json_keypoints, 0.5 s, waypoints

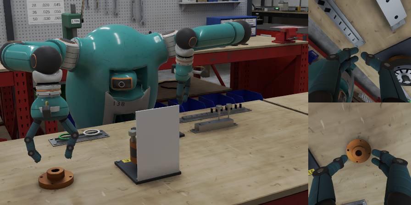R 650 -428 937, 14 -5 -99, -26 -96 1, 58, tips 0 -38 145, 12 37 146, -12 37 146. L 391 99 953, -28 9 -96, 69 -67 -26, 5, tips 0 12 146, 12 -11 147, -12 -10 146. Base. Camera 1627 -632 1320, -86 43 -26, 45 89 -2
{"right": {"points": [633.6, -422.7, 1055.4, 660.4, -391.0, 936.3, 640.0, -465.9, 937.1], "thumb": [0.0, -37.9, 145.5], "index": [11.5, 36.7, 146.3], "middle": [-11.5, 37.0, 146.3]}, "left": {"points": [424.3, 88.4, 1067.5, 399.3, 90.5, 949.5, 382.2, 107.1, 956.1], "thumb": [0.0, 11.5, 145.5], "index": [11.5, -10.6, 146.9], "middle": [-11.5, -10.1, 146.1]}, "base": [0.0, 0.0, 0.000]}

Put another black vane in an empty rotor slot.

{"right": {"points": [633.6, -422.5, 1055.5, 660.4, -390.8, 936.4, 639.9, -465.9, 937.2], "thumb": [0.0, -38.1, 145.5], "index": [11.5, 36.1, 146.6], "middle": [-11.5, 37.4, 146.3]}, "left": {"points": [393.1, 236.8, 1026.9, 369.0, 237.0, 908.7, 352.4, 254.6, 914.8], "thumb": [0.0, 11.8, 145.6], "index": [11.5, -10.2, 146.7], "middle": [-11.5, -10.0, 146.0]}, "base": [0.0, -0.1, 0.000]}
